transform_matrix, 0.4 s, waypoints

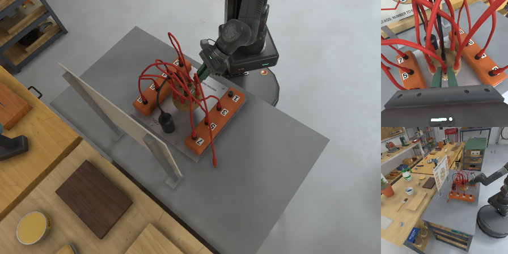R 383 -321 161, 20 -68 -71, -96 -27 0, 13. Base. Camera 970 -370 981, -43 -2 -90, 17 98 -10
matrix: 0.192 -0.962 0.196 0.383 -0.681 -0.274 -0.679 -0.321 0.707 -0.003 -0.707 0.161; gripper: 0.013
base: 0.000 0.000 0.000

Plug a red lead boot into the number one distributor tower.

matrix: 0.191 -0.962 0.195 0.382 -0.685 -0.273 -0.676 -0.321 0.703 -0.005 -0.711 0.157; gripper: 0.000
base: 0.000 0.000 0.001
